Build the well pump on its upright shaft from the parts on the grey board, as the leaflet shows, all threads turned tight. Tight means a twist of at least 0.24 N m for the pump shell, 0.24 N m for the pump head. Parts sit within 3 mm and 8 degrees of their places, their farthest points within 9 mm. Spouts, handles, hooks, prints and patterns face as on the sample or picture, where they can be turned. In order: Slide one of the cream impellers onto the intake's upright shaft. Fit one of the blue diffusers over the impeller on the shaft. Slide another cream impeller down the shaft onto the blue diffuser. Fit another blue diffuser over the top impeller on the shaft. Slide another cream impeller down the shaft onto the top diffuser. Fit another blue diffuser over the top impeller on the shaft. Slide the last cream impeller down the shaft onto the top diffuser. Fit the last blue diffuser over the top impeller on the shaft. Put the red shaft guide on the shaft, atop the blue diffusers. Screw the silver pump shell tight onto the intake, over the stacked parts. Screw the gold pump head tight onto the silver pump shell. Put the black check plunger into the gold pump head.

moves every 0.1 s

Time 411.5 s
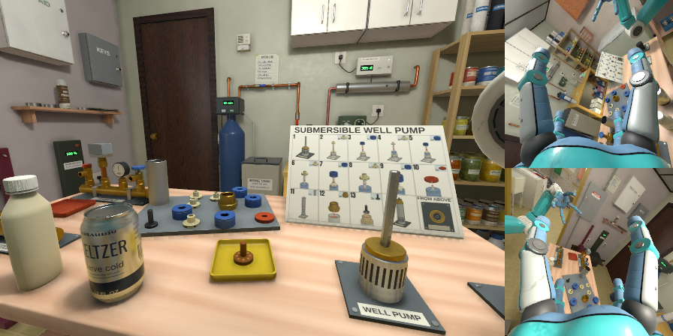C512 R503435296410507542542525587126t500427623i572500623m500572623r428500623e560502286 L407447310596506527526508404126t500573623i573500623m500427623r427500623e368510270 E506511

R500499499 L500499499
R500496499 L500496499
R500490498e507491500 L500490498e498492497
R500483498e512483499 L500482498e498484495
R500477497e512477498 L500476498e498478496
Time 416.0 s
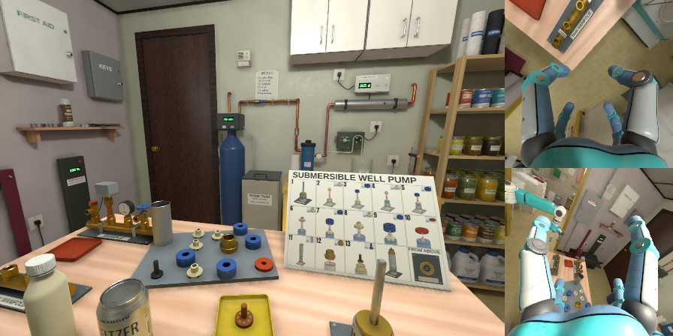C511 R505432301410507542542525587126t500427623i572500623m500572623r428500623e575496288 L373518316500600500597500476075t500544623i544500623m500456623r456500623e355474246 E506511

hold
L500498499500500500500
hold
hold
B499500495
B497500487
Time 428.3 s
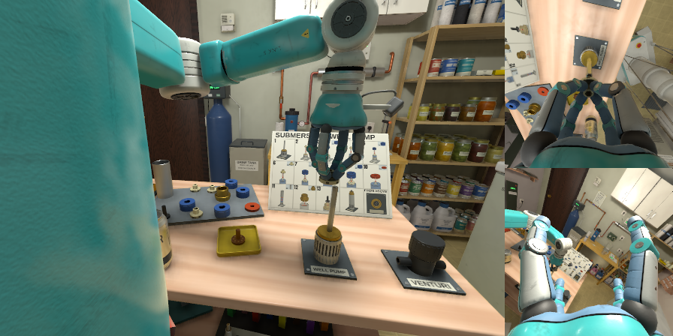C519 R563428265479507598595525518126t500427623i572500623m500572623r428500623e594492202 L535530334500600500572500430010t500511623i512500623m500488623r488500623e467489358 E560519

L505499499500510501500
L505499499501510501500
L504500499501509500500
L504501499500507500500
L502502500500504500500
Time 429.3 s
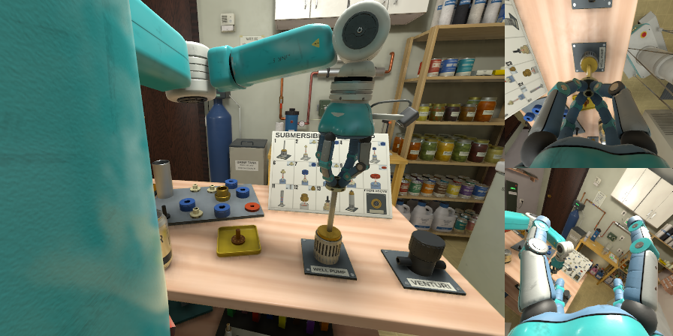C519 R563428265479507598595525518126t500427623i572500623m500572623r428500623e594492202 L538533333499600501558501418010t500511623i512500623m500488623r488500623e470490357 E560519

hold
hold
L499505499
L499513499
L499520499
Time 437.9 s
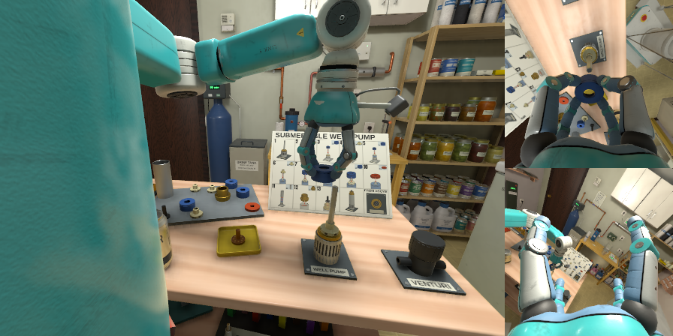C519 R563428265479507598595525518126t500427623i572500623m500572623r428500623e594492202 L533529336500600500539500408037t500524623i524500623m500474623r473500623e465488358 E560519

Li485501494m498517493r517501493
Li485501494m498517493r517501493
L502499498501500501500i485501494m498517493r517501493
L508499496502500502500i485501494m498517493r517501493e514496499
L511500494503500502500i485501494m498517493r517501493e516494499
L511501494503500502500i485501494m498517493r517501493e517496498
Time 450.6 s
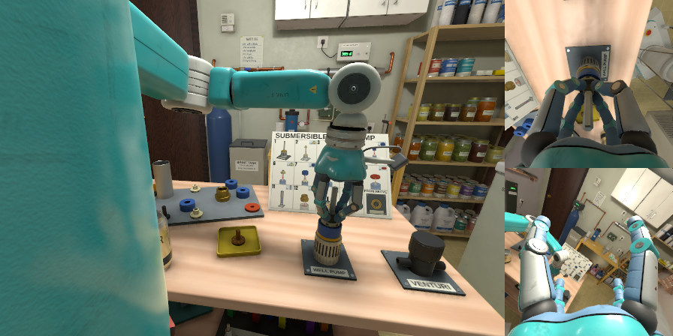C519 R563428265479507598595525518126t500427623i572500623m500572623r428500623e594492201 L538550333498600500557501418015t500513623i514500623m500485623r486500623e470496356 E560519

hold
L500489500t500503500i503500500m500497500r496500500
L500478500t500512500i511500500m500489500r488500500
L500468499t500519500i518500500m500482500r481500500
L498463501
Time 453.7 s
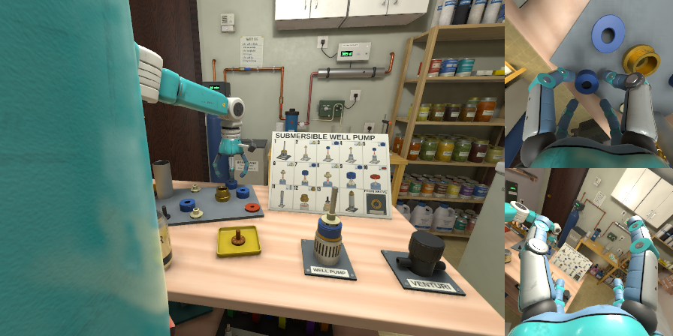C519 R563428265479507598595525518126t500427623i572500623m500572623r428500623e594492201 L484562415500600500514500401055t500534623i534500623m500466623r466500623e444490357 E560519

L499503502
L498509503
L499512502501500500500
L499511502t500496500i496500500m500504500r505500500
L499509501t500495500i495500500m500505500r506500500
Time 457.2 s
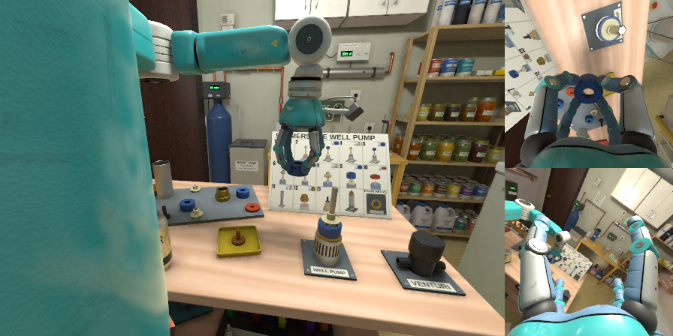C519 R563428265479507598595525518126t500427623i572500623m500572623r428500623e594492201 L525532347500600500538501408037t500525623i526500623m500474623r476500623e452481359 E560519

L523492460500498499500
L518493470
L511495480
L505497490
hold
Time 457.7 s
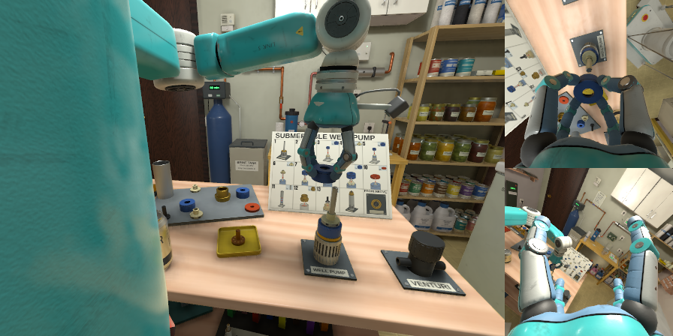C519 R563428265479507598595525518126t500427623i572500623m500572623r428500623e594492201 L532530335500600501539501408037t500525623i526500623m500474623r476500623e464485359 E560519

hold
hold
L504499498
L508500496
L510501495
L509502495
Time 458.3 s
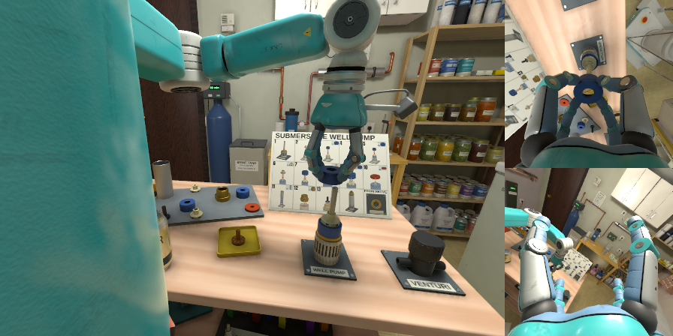C519 R563428265479507598595525518126t500427623i572500623m500572623r428500623e594492201 L536530334500600501539500408037t500525623i526500623m500474623r476500623e468486358 E560519

L505505496m501516493r516500494
L502510498
L500516500
L499520500
L499524499
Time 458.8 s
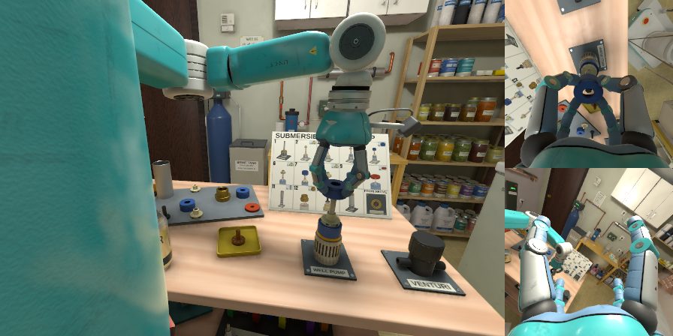C519 R563428265479507598595525518126t500427623i572500623m500572623r428500623e594492201 L537538333500600501539500408037t500525623i526500623m500474623r475500623e469490357 E560519

L499526499
L499522500
L499517500
L500511499
L500506499t500491496i487500495m501512495r512500495
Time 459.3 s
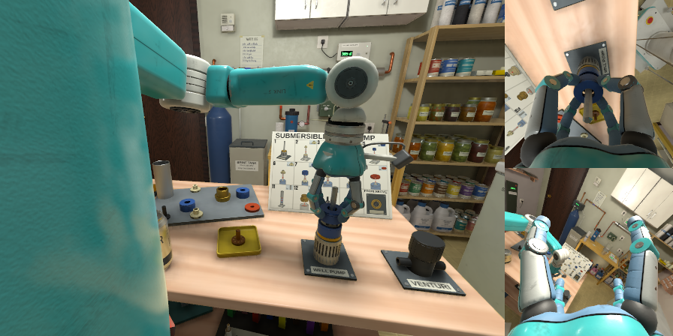C519 R563428265479507598595525518126t500427623i572500623m500572623r428500623e594492201 L537549333500600500539500408037t500525623i526500623m500474623r475500623e469495356 E560519

L499503500t500497499i496500499m500504499r504500499
Lt500501500i501500500m500499500r499500500
Lt500502500i502500500m500498500r498500500
Lt500503500i503500500m500497500r497500500
Lt500503500i503500500m500497500r497500500
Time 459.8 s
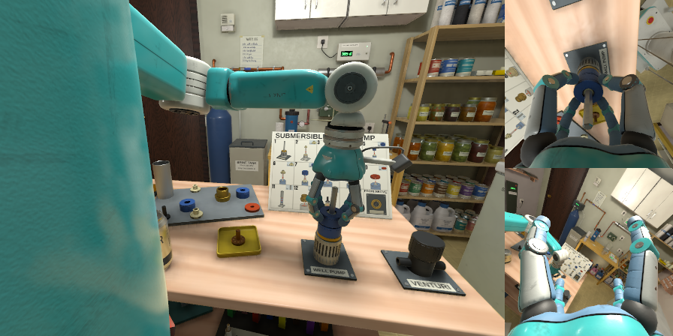C519 R563428265479507598595525518126t500427623i572500623m500572623r428500623e594492201 L537550333500600500539500408043t500528623i529500623m500471623r472500623e469496356 E560519

L499499499m500498500
L499497499t500503500i502500500m500498500r497500500
L499490500r497500500
L500480500i501500500
L500470499m500499500
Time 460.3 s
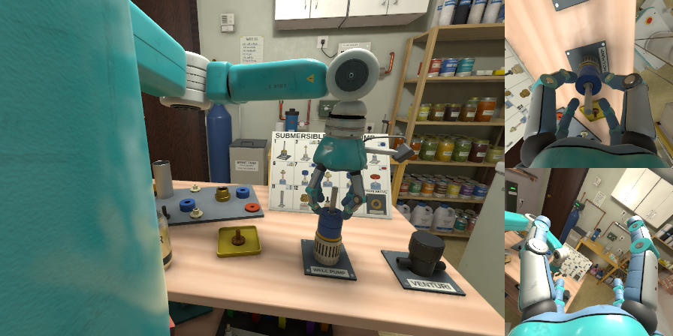C519 R563428265479507598595525518126t500427623i572500623m500572623r428500623e594492201 L537545333500600501539500408049t500531623i531500623m500469623r469500623e469494357 E560519

L498463501
L491469507
L483480514t500496500i496500500m500504500r505500500
L473494523500502501500t500492500i492500500m500508500r508500500
L465503530500503501500t500496499i494500499m500506499r507500499
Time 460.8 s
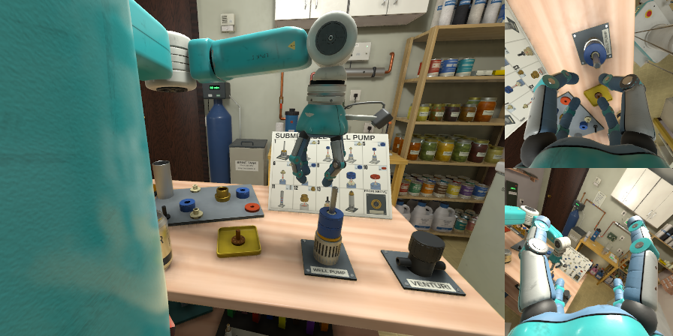C519 R563428265479507598595525518126t500427623i572500623m500572623r428500623e594492201 L530534339500600501538501408043t500528623i528500623m500471623r472500623e461486359 E560519

L461509534500503500500t500497500i497500500m500502500r503500500
L460511535500503500500t500495500i495500500m500505500r505500500
L460512535500504500500t500496500
L460512534500505500500t500496500
L460512534500504500500t500496499i493500498m500506498r507500498
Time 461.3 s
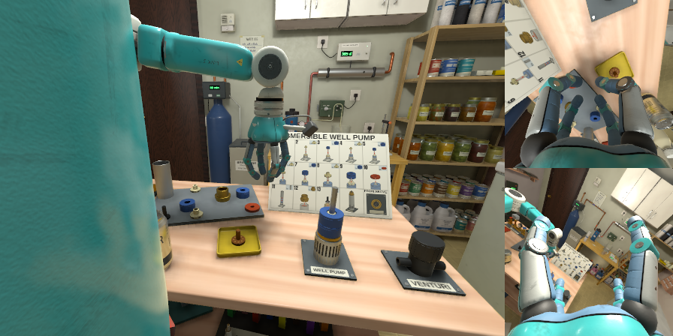C519 R563428265479507598595525518126t500427623i572500623m500572623r428500623e594492201 L509541359500600501532501405030t500522623i522500623m500478623r478500623e437476356 E560519

L460512535500504500500t500501500i499500500m500501500r501500500
L460512535500505500500t500501500
L460513534499505501500t500501501
L460513534500505501500
L460512534500505500500
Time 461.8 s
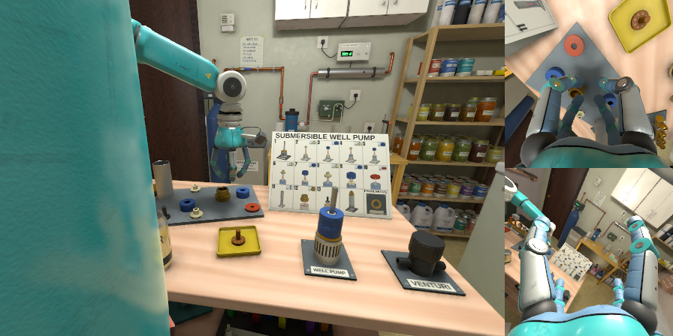C519 R563428265479507598595525518126t500427623i572500623m500572623r428500623e594492201 L485549380500600500522500403028t500521623i520500623m500479623r480500623e426466352 E560519

L460512534500504500500
L460512534500504500500
L460512534500504500500
L460513533500503500500
L463514531500503500500
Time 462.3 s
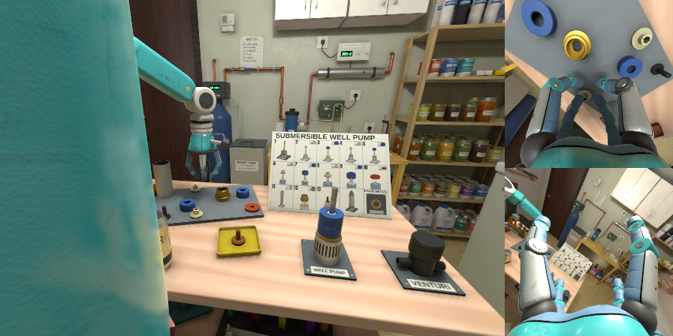C519 R563428265479507598595525518126t500427623i572500623m500572623r428500623e594492202 L463557399500600500516500401028t500521624i520500623m500479623r480500623e423466350 E560519

L468513527
L477512519500501501500
L485510512
L493505505
hold
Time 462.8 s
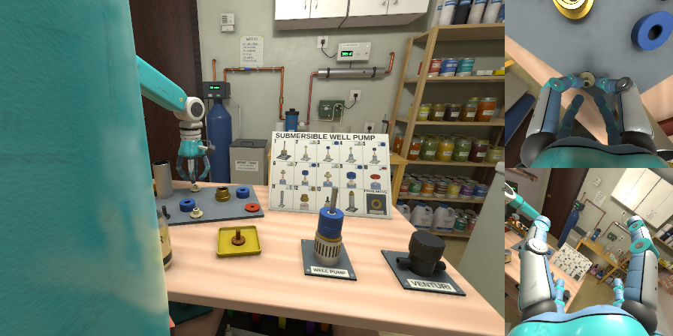C519 R563428265479507598595525518126t500427623i572500623m500572623r428500623e594492201 L454562407500600500515500401028t500521624i520500623m500479623r480500623e424474351 E560519

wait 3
L500499500
hold
hold
L500504502
L500509503
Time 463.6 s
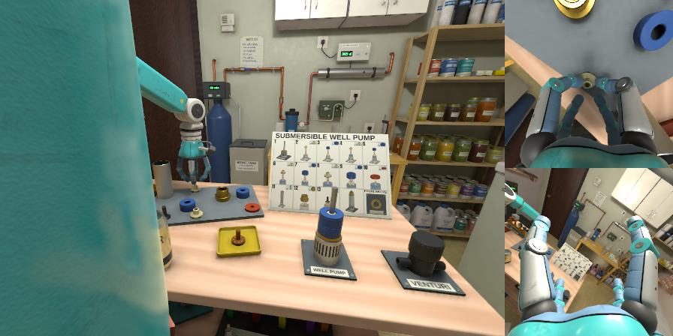C519 R563428265479507598595525518126t500427623i572500623m500572623r428500623e594492202 L454564408500600500515500401028t500521624i520500623m500479623r480500623e424475352 E560519

L500512503500501499500
L500512502t500495500i496500500m500504500r505500500e504508502
L500509501t500494500i495500500
L500506500t500494500m500505500r506500500
L499503500t500494500i495500500m500505500r506500500
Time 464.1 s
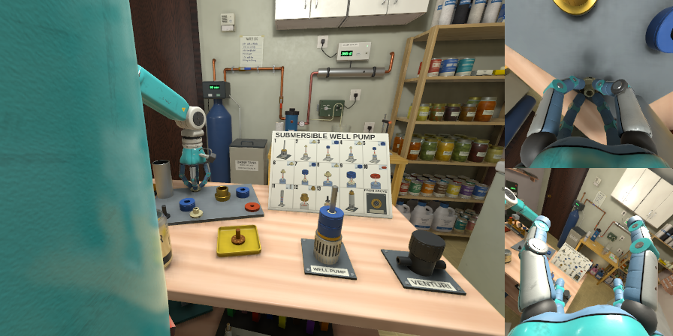C519 R563427265479507598595525518126t500427623i572500623m500572623r428500623e594491202 L455569409500600500514500401020t500516624i517500623m500483623r484500623e426479353 E560519

Lt500494500i495500500m500505500r506500500
Lt500494500i495500500m500505500r506500500
Li495500500m500505500r506500500
Lt500496498i496500498m500505498r505500497
Lt500492495i490500494m500511494r511500493
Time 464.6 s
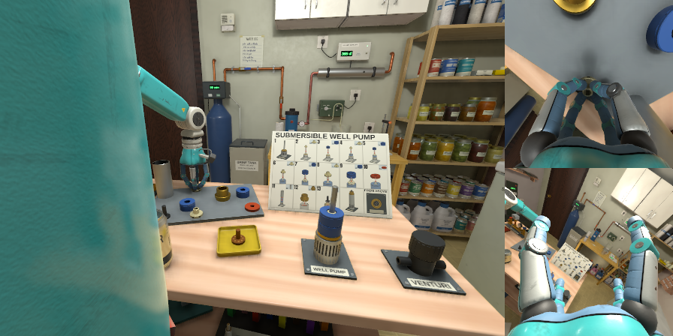C519 R563427265479507598595525518126t500427623i572500623m500572623r428500623e594492202 L455569409500600500514500401012t500511624i513500624m500486624r488500624e426479353 E560519

Lt500488493i484500490m500517490r517500489
Lt500488493i483500490m500517490
L500497499i484500491r517500490
L500491499
L501483499
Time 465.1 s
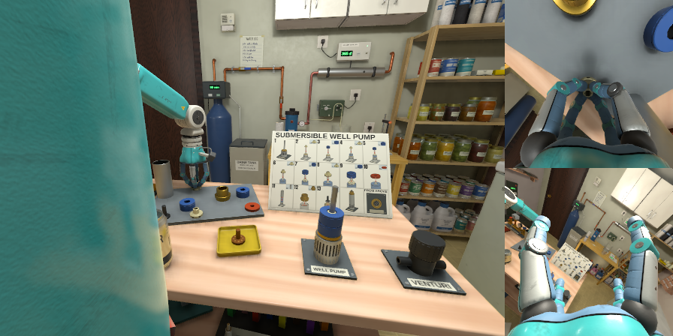C519 R563427265479507598595525518126t500427623i572500623m500572623r428500623e594492202 L455567409500600500514500401010t500510623i512500623m500487623r489500623e425478352 E560519

L507476493500499500500
L515473485500497500500
L524475476500495500500
L532478469500494500500
L535482466500493500500
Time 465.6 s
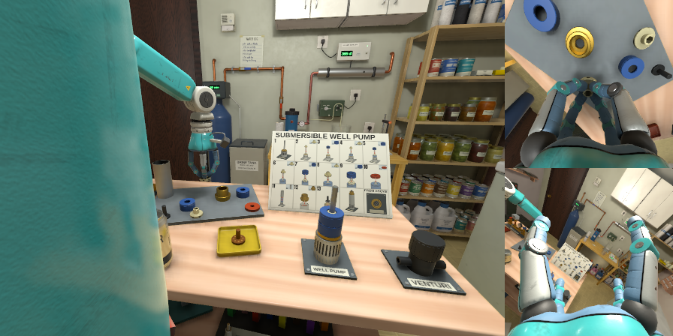C519 R563427265479507598595525518126t500427623i572500623m500572623r428500623e594492202 L467554397500600500522500402010t500510623i512500623m500487623r489500623e424466351 E560519

L536484465500491499500
L537485465500490499500
L537485465500490500500
L537485464500489500500
L536485465500489500500
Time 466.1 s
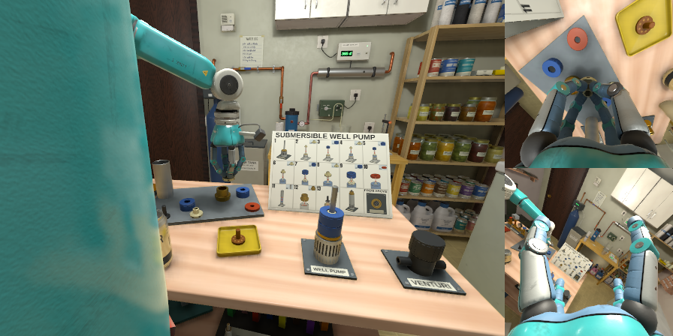C519 R563428265479507598595525518126t500427623i572500623m500572623r428500623e594492202 L485547379500600500538500407010t500510623i512500623m500487623r489500623e425464351 E560519

L536485465500489499500
L537485464500489499500
L537485464500489500500
L537485465500489500500
L537485465500490499500
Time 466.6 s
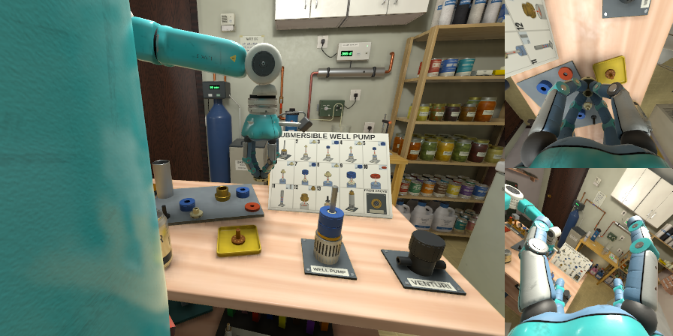C519 R563427265479507598595525518126t500427623i572500623m500572623r428500623e594492202 L508539357500600501557500418010t500510623i512500623m500487623r489500623e435473356 E560519

L536485464499490499500
L536485464499491500500
L536485464500492500500e544516505
L534486466500494500500e542511503
L530487470500496500500
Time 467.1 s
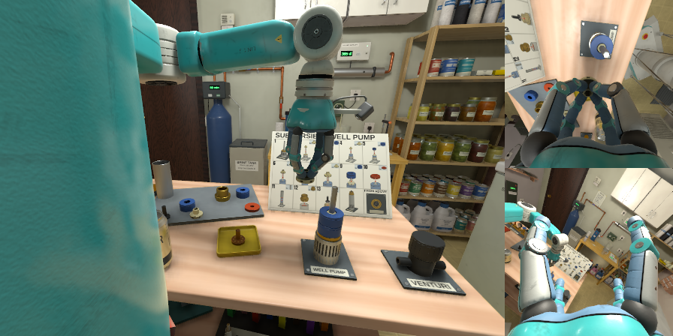C519 R563428265479507598595525518126t500427623i572500623m500572623r428500623e594492202 L527531338500600500568500427010t500510623i512500623m500487623r489500623e456483359 E560519

L522490478500497500500
L514493486
L506496493
hold
hold
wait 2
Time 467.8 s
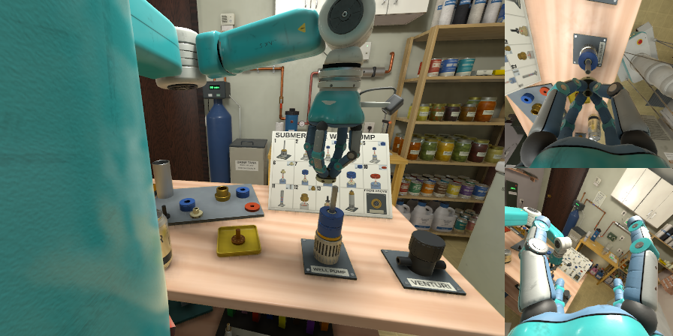C519 R563428265479507598595525518126t500427623i572500623m500572623r428500623e594492202 L533529333500600500569500428010t500510623i512500623m500487623r489500623e466484359 E560519

L501499499500501500500
L503499499500502500500
L504499499500502500500
L505499500500502500500t500488493m500517490r516500491
L505499500500503499500
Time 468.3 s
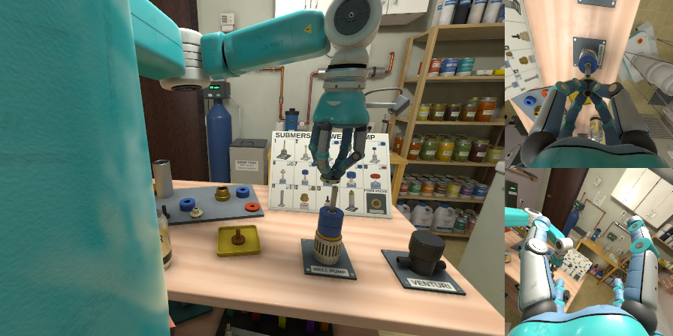C519 R563428265479507598595525518126t500427623i572500623m500572623r428500623e594492202 L535529333500600500567500426010t500510623i512500623m500487623r489500623e468485358 E560519

L505499499
L504500499500502500500
L504502500
L503503500501502500500
L501503499
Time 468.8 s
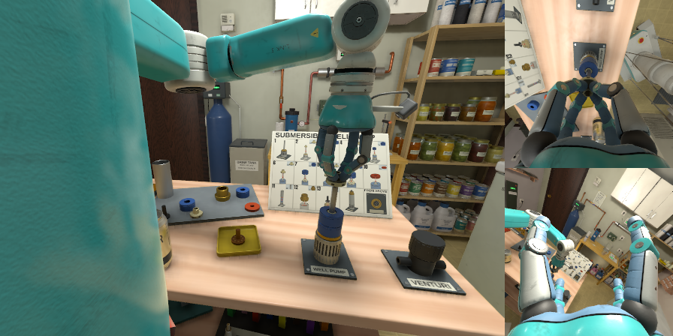C519 R563428265479507598595525518126t500427623i572500623m500572623r428500623e594492202 L538531333500600501564500423010t500510623i512500623m500487623r489500623e470486358 E560519

L500504499500500500500
L499505500
L499504500
L499502500
hold
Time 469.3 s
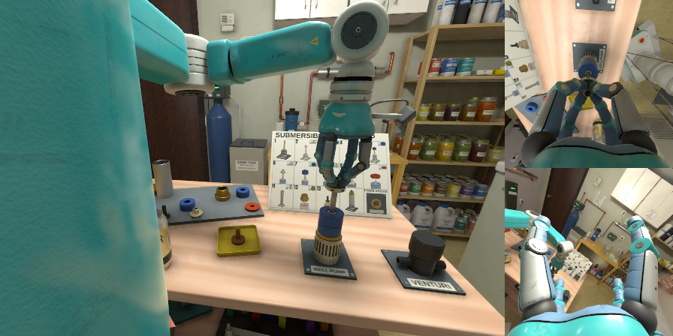C519 R563428265479507598595525518126t500427623i572500623m500572623r428500623e594492202 L538533333500600500564500423010t500510623i512500623m500487623r489500623e470487358 E560519

hold
L499506499
L499514499
L499519499
L499520499
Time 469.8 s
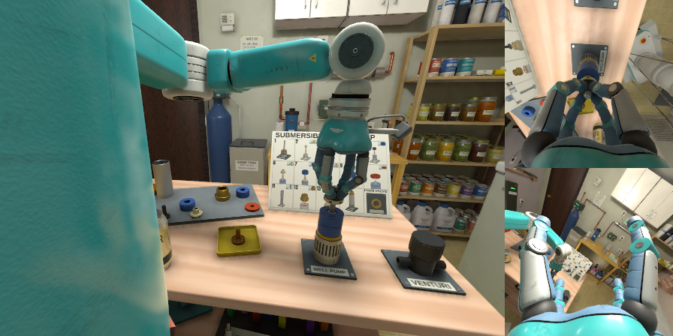C519 R563428265479507598595525518126t500427623i572500623m500572623r428500623e594492202 L537539333500600500564500423010t500510623i512500623m500487623r489500623e469490357 E560519

L500515499
L499509499t500491495i488500494m500513493r512500494
L499504500t500497499i496500498m500505498r504500498
Lt500501500i501500500m500499500r499500500
Lt500502500i502500500m500498500r498500500
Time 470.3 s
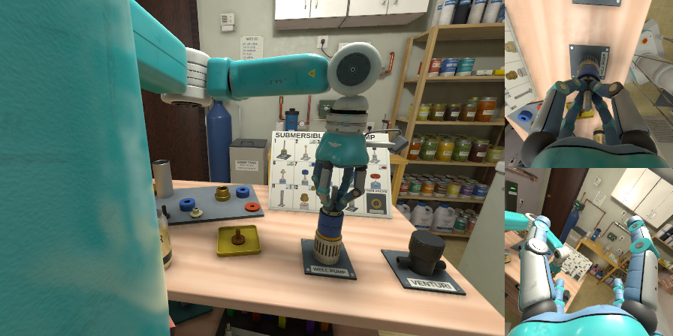C519 R563428265479507598595525518126t500427623i572500623m500572623r428500623e594492202 L538544333500600500564500423013t500512624i514500623m500486624r487500624e469492357 E560519

Lt500503500i503500500m500497500r497500500
Lt500504500i504500500m500496500r496500500
hold
Lt500503500i501500500m500499500
L500494499t500506500i505500500m500496500r494500500
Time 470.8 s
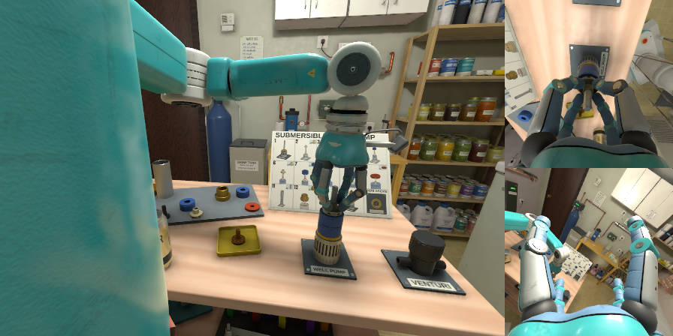C519 R563428265479507598595525518126t500427623i572500623m500572623r428500623e594492202 L538544333500600500564500423021t500516624i517500623m500482624r483500624e469492357 E560519

L500486499t500514500i513500500m500488500r487500500
L498476500t500517500i517500500m500484500r483500500
L495468502500501500500t500513499
L487470507500503500500t500507499
L475481514500504500500
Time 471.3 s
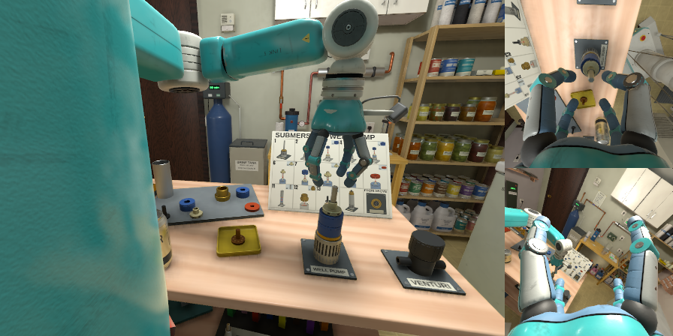C519 R563428265479507598595525518126t500427623i572500623m500572623r428500623e594492202 L534531335500600501562500422054t500534623i534500623m500467624r467500624e467486358 E560519

L464496519500506500500
L457507523500509500500
L454514525499511500500
L454517525499513501500
L454517525500514501500
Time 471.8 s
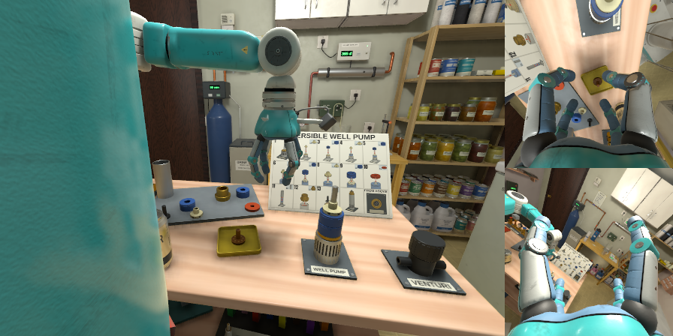C519 R563428265479507598595525518126t500427623i572500623m500572623r428500623e595492202 L510538349500600500545500411055t500534623i534500623m500466624r466500624e441476357 E560519

L454517525500514500500
L454517525500514500500
L454517525500514500500
L454517525500514500500
L454517525500514500500
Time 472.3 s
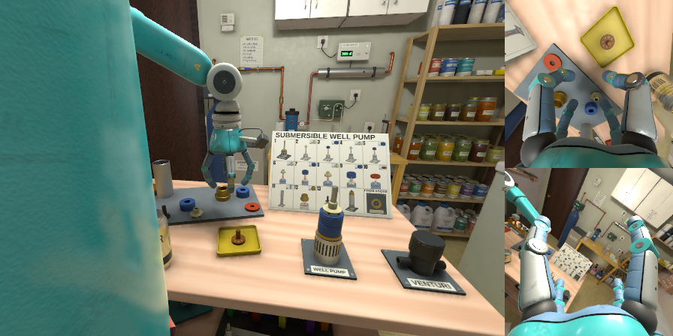C519 R563428265479507598595525518126t500427623i572500623m500572623r428500623e594492202 L485548363501600500521500402055t500534623i534500623m500466624r466500624e424460349 E560519

L454517525500513501500
L454517525500512501500
L456518524500510500500
L459518522500508500500
L466516518500505500500
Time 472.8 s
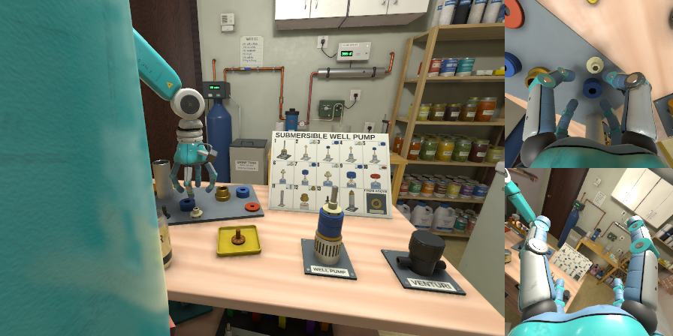C519 R563428265479507598595525518126t500427623i572500623m500572623r428500623e594492202 L463557375500600500503500400055t500534623i534500623m500466624r466500624e421452346 E560519

L477514512500503500500
L487510506
hold
hold
hold
L500499500
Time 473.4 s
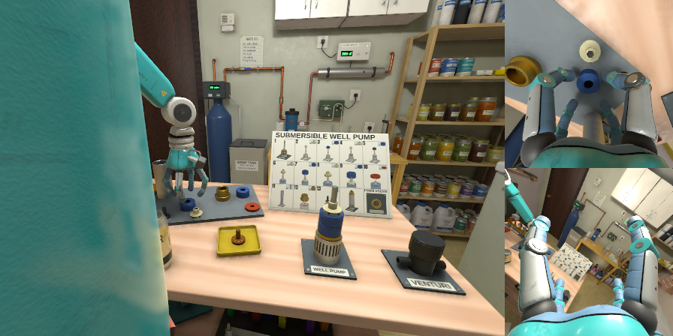C519 R563428265479507598595525518126t500427623i572500623m500572623r428500623e594492202 L457562379500600500501500400055t500534623i534500623m500466624r466500624e421454346 E560519

hold
L499504500
L498510501t500497500i496500500m500504500r504500500
L498513501500499500500t500495500i495500500m500506500r506500500
L499512501i495500500
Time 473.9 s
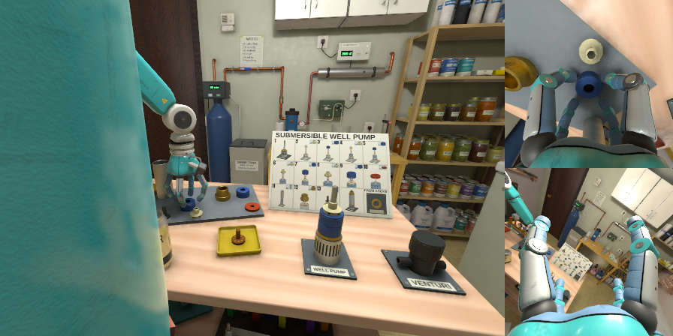C519 R563428265479507598595525518126t500427623i572500623m500572623r428500623e595492202 L456567379500600500502500400048t500531623i531500623m500469624r469500624e421458347 E560519

L500509500t500495500i495500500m500506500r506500500
L499506500t500495500i495500500m500506500r506500500
L499503500t500495500i495500500m500506500r506500500
Lt500495500i495500500m500503499r506500499
Lt500498499i496500499m500505498r505500498
Lt500494497i490500496m500512495r511500495
Lt500490496i484500493m500518493r517500493
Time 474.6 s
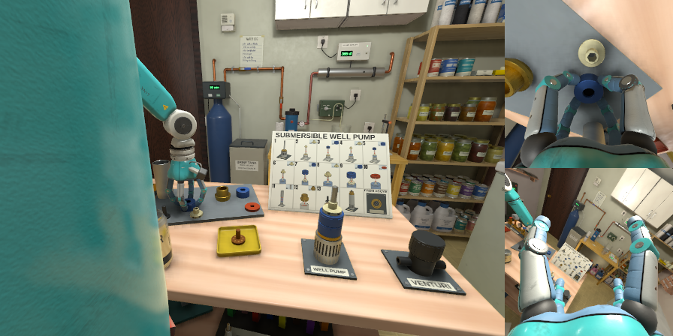C519 R563428265479507598595525518126t500427623i572500623m500572623r428500623e594492202 L456569379500600500502500400039t500526623i526500623m500474623r475500623e421461348 E560519

Lt500488496i483500493m500518493r518500493
Lt500489496
L500492500
L501484499
L509475495500499500500
L519470489500498500500
